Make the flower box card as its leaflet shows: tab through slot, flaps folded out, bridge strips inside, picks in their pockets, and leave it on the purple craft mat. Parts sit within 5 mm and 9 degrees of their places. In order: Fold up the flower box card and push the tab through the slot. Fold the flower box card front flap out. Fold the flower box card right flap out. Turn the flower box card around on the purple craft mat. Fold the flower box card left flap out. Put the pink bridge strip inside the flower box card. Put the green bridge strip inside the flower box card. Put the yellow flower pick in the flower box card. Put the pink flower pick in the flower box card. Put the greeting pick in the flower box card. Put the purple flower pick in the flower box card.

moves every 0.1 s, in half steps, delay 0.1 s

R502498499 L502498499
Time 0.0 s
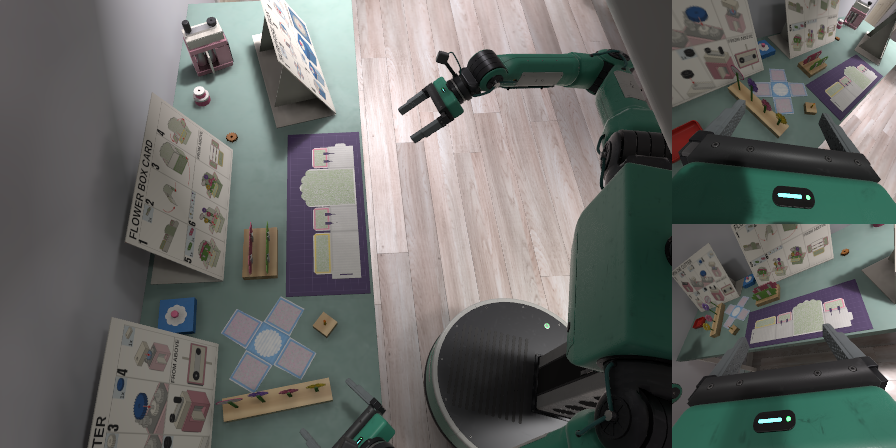C563 R538734434419551470484529594110e669732472 L491739274443555562570493571110e573786239

B499496500
B498486501
B496471502
B494457502
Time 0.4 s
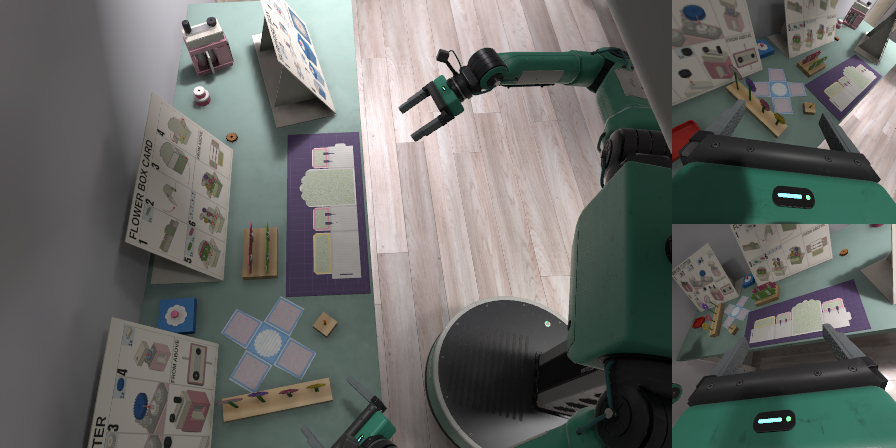C563 R539733436419551471484529594110e670732474 L492740276444555562570492571110e574786241

B492447503
L505496506 B491441503
B491438504
R502496496 B491439503
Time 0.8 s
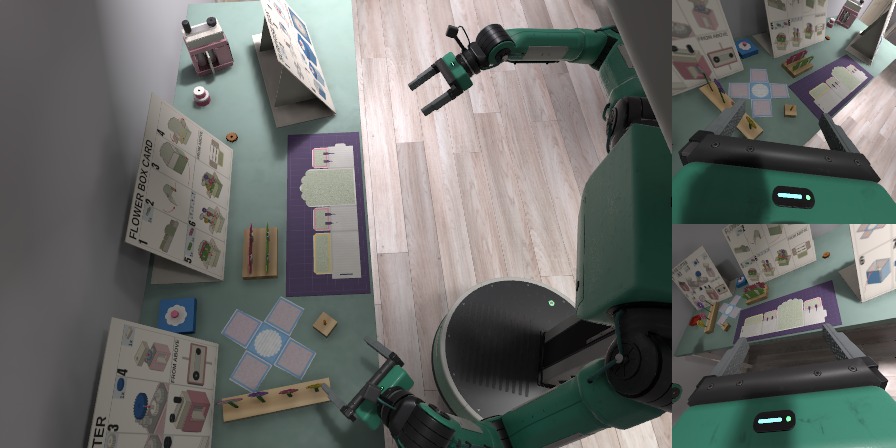C563 R547734458420551470483529594110e677733493 L502739297443555561570493571110e582786259

B492444503
B493453502
B495465502
B497479501
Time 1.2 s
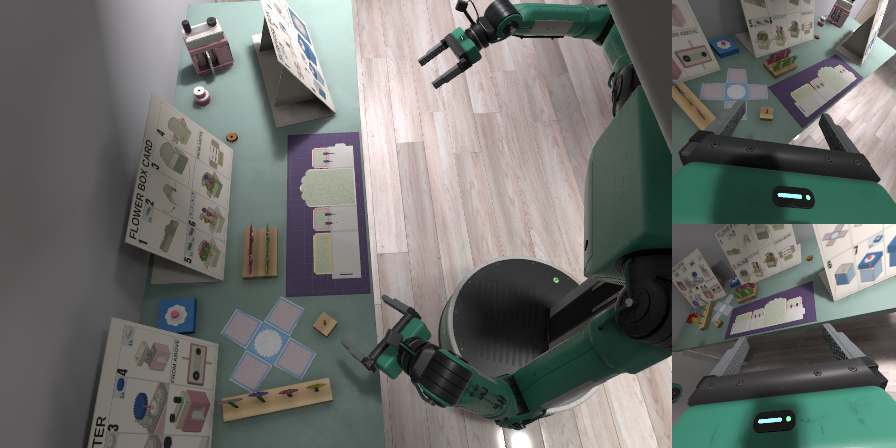C563 R555734478420551469482529594110e684732515 L511739317442555560569493572110e592786281

hold
hold
hold
hold
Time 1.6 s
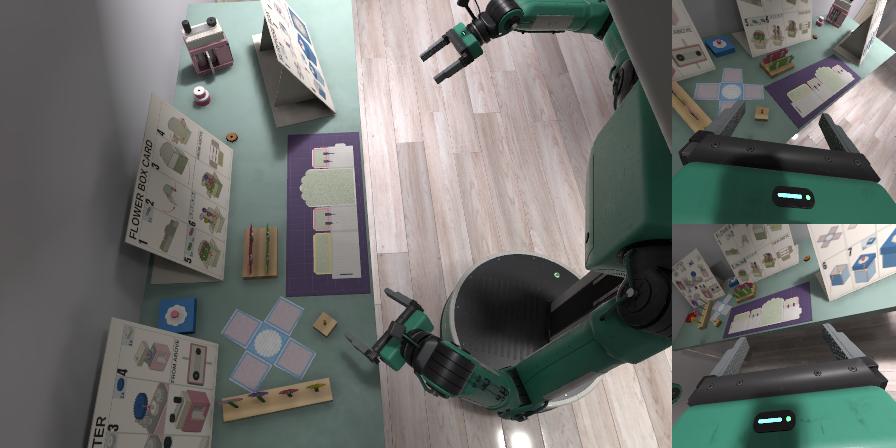C563 R556733480420551469482529594110e686732521 L512740319442555560569493572110e594786285

hold
hold
hold
hold
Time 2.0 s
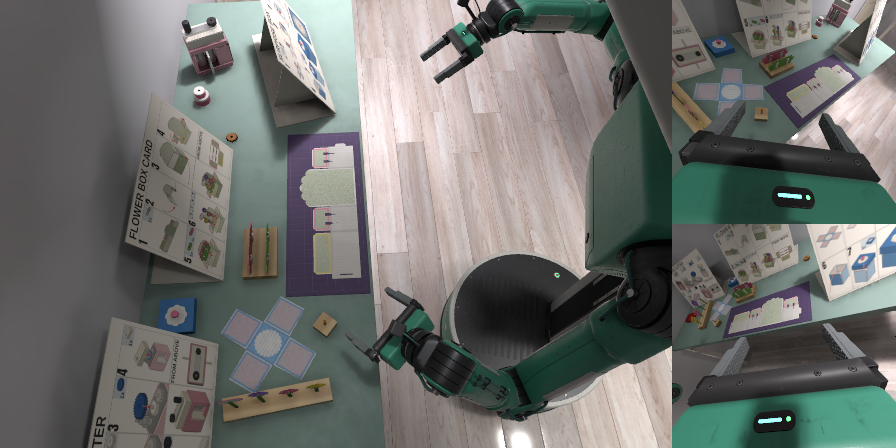C563 R556734480420551469482529594110e686732520 L512739319442555560569493572110e594786285

R478508482493510495490 L500508518488498505495
R453522468487520490480e438510510 L499516543476498509489
R439528460483526488500e409560490 L497522557469498513500
R432532455480528488490e394594468 L496522561466496512495
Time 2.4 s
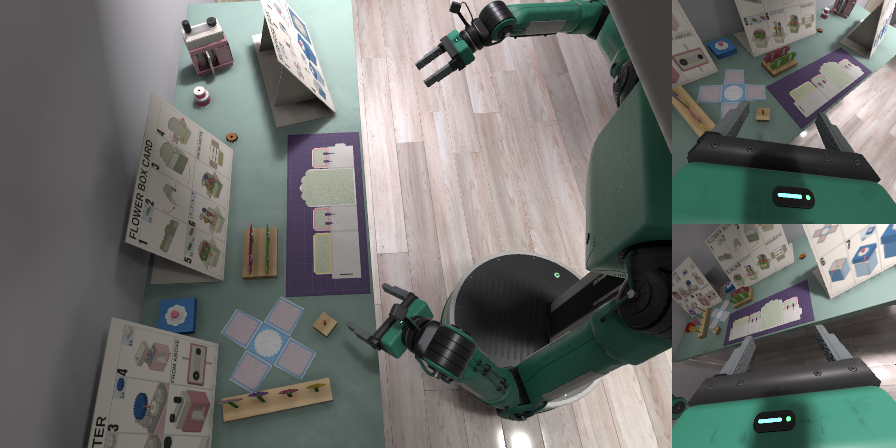C563 R551736477420553472489534594090e680732522 L512741323440558555568501573099e595786286

R431530454479528487500e386594456 L497522562465496514500
R431530451479528487490e387584448 L498522561466496515495e495506538
R432532449480530485500 L498524561466496515500e502514571
R432532452480530485490 L498522564465496514494e507516590
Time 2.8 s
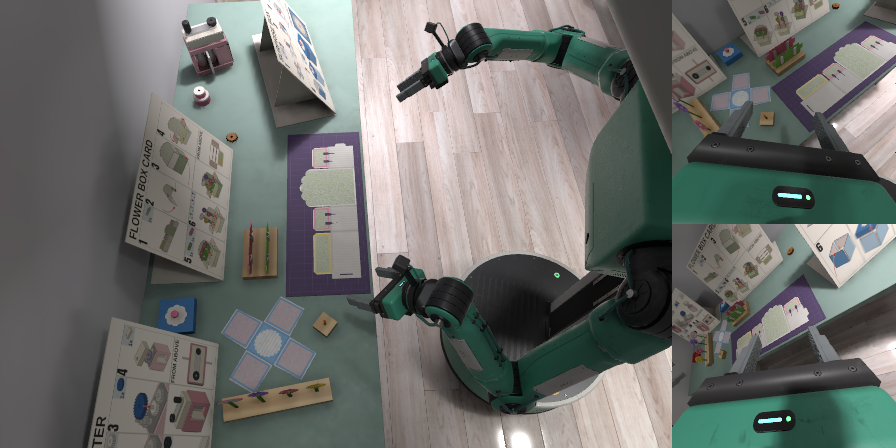C563 R535744467420557481514549586070e658751514 L511747338432564536565529571089e594787289

R432532452479530487500 L498522564465496514500e511514592
R432532452480528488489 L500520562465496514495e516512588
R432532452481528487500 L498520561465496514500e516508573
R432532452480530485490 L497520562465496514494e518504566
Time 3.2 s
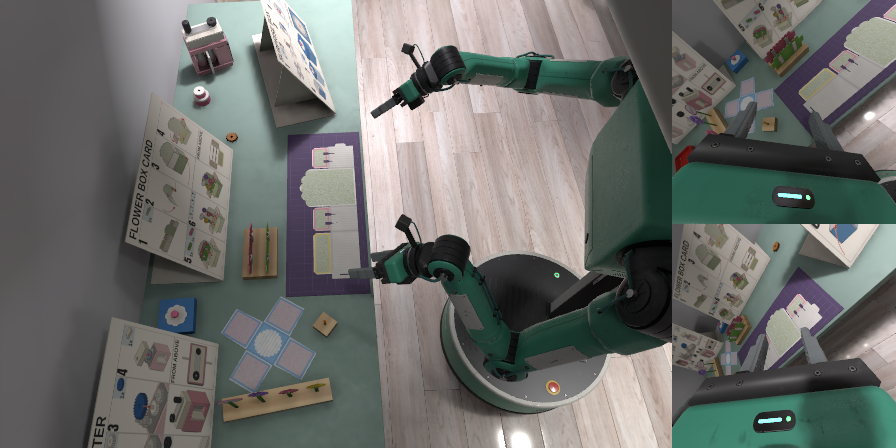C563 R520751458423563488537559572049e637762500 L510752352425563518559552562078e596790307

R434532451479530487500 L497520562465496514500e513502554
R434532451479530487490 L498518561465496514495e502498537
R433532454481528487500 L498518561465496514500e489494522
R434532451481528487490 L497518562465496514495e484490518
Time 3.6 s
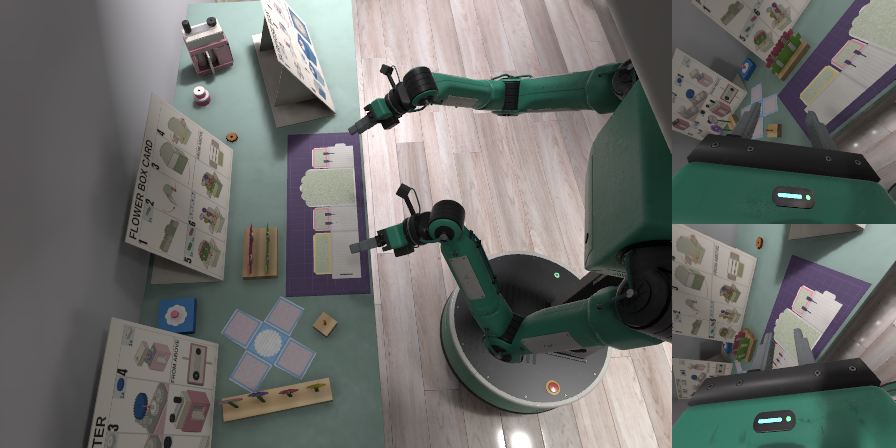C563 R505758448428569493557563553029e620768485 L509756365418558500551572547067e599790318

R434534451479530487500e432488442 L498518564465496514500e482488522
R434532451479530487491e432464471 L498516564466496512494e480488527
R433532454480530485500e429448486 L498516564465496514500e479486528
R433532454480528485490e430440488 L498516564465496514494e479484531
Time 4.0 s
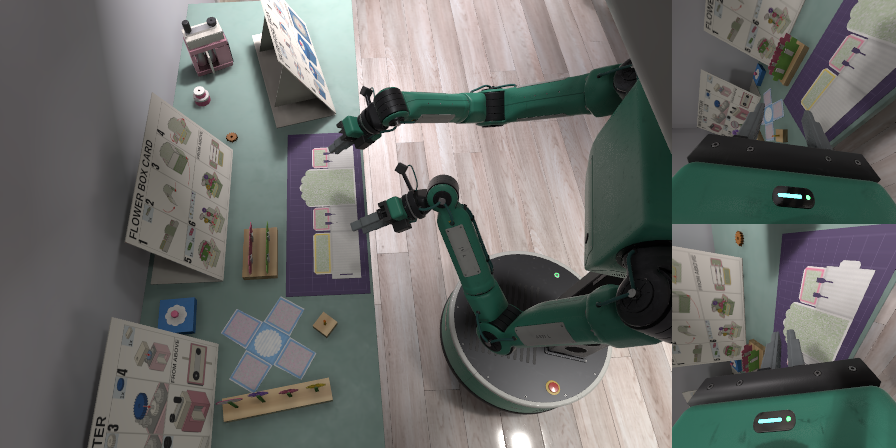C563 R491766438435576497572563529010e606765473 L508760379414547484542586528056e595788323

R436536457480526488500e437448477 L497522562467496514500e480484532
R440544462484524490500e443456469 L491532559467498514500
R449554469488518492500e458474462 L486544546474498509500
R459558482492510496500e473486468 L481556524484498506500
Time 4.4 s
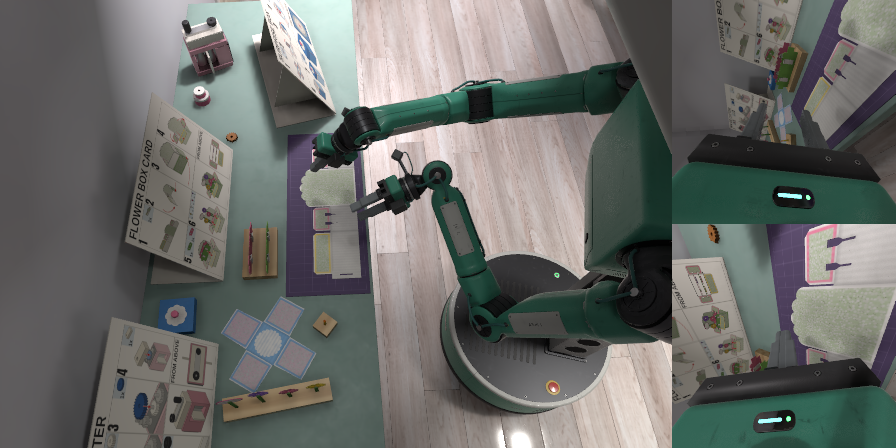C563 R477775430442581499581558507000e592755469 L507766392410533471532594506050e591785329

R470562491496504498500e483488483 L478560505493500504500
R475558498e486490486 L479562494
R484544500e491496486 L484546493
R494522499
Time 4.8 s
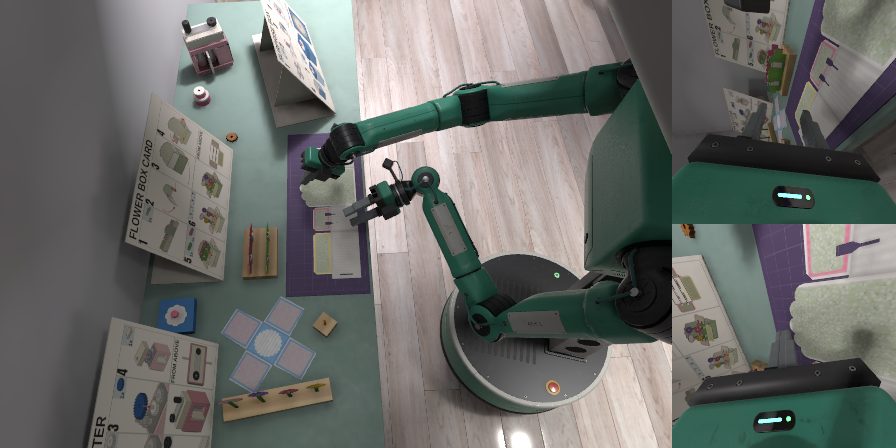C563 R470787428443582498582557503000e588752464 L502779393410529469531595501050e591785329

L502502499
hold
hold
hold
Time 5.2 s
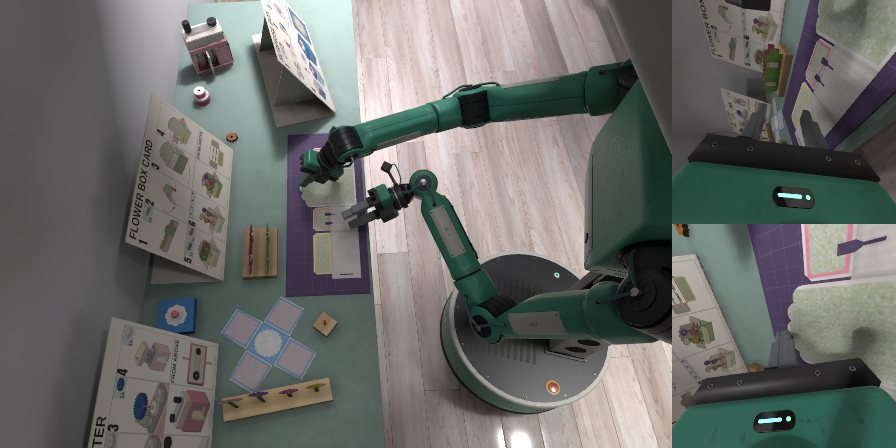C563 R470789428443582498582557503000e588752463 L502780393409530469531595501050e591785328

hold
R503496497 L502496499
hold
L502496499
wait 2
R493512498 L502502496
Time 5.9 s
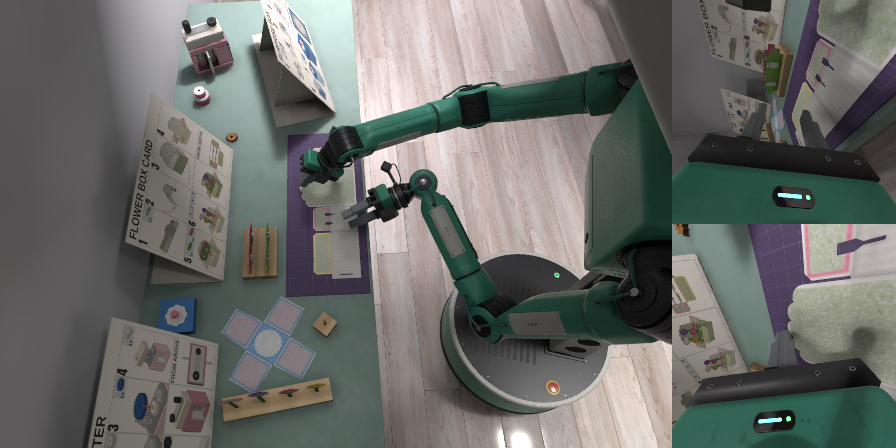C563 R470789428443582498582557503000e588752463 L502780393410530469531595501050e591785328

R486524499500502500500 L502508496
R489528496 L500512497
R496520498 L500512497
R503510500 L500510497
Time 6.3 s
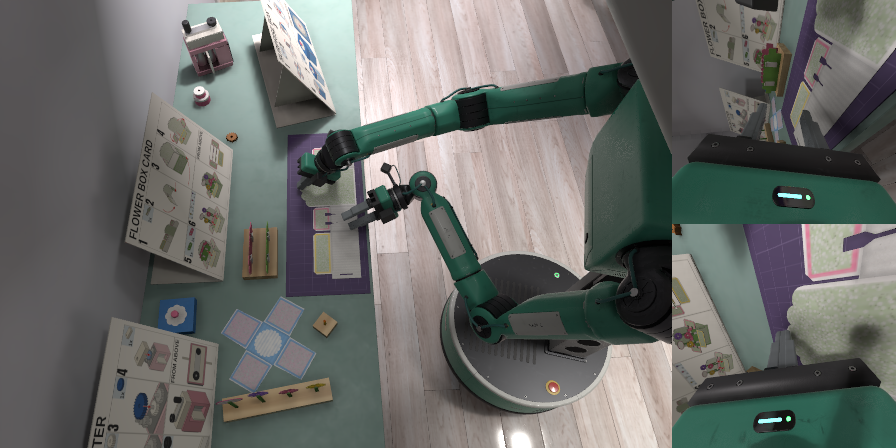C563 R467793428443582498582557503000e586752461 L502782392410530469531595501050e591785328

R500506500 L500512497
R482506500500500500500 L500512497
R459504497 L500512497
R446506498 L499512496
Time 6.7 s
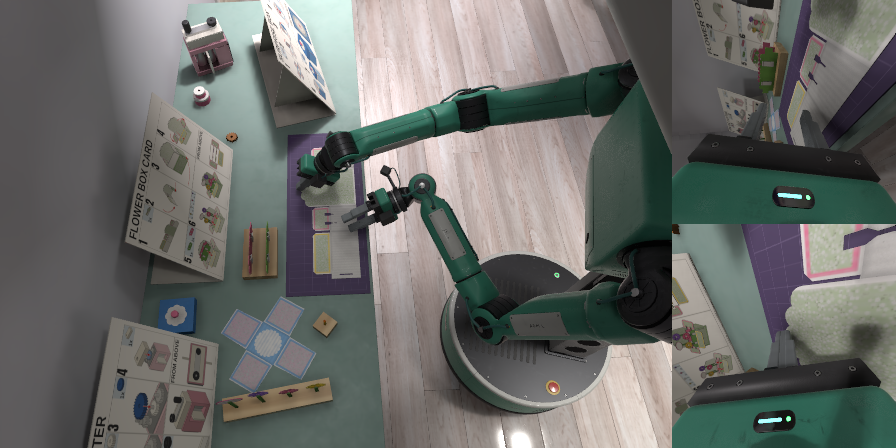C563 R466794428442582498582558503000e586752459 L502784392409529469531595501050e592785328

R446506498 L499514496
R460506499 L500512497
R477508498 L500510497
R493508501
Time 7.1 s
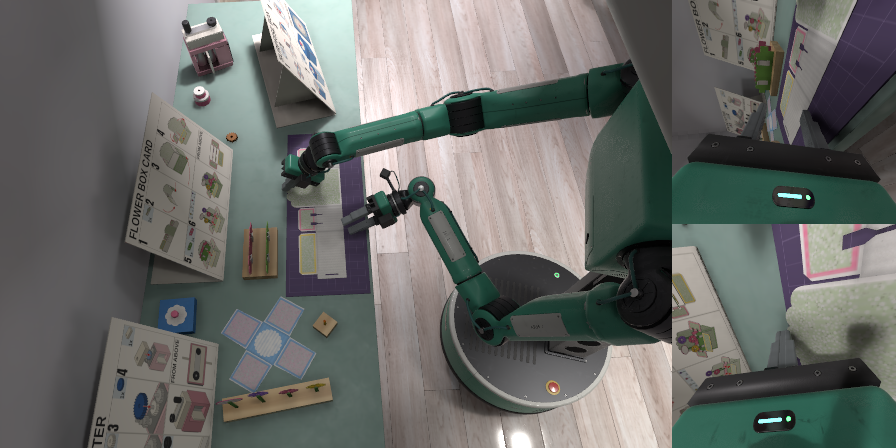C563 R456793428442582498582558503000e578744450 L502787392410530469531595501050e593786327

R498504501
L500498500
hold
hold
